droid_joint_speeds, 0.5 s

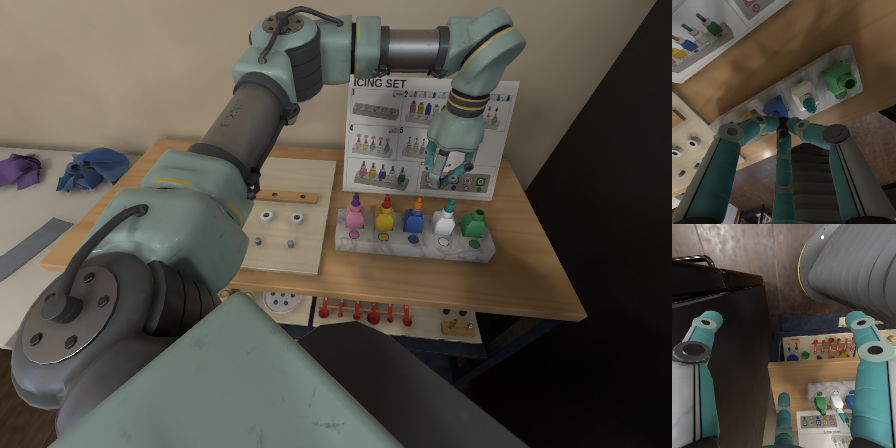R joints 155 48 -137 130 -80 88 124, 335 -254 1122, 0 0 -100, 0 100 0, 142, tips 0 -82 147, 71 41 147, -71 41 147. L joints 103 31 -98 84 -115 111 -39, 558 180 1036, -1 0 -100, 57 -82 -1, 10, tips 0 12 146, 13 -7 146, -10 -6 146. Torso joints 371. Base. Head 41 49. Camera 85 51 1403, 50 43 -75, 65 -76 0

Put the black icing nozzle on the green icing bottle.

[0.00, 0.00, 0.00, 0.00, 0.00, 0.00, 0.00, 0.00, 0.000, 0.000, 0.000, 0.000, 0.000, 0.000, 0.000, 0.000, 0.000, -0.11, -0.43, -0.02, -0.51, 0.01, -0.07, -0.05, 1.00, 0.000, -0.002, -0.001, -0.004, 0.003, -0.003, 0.005, 0.002, -0.002, 0.000, 0.000, 0.000, 0.000, 0.00, 0.00]
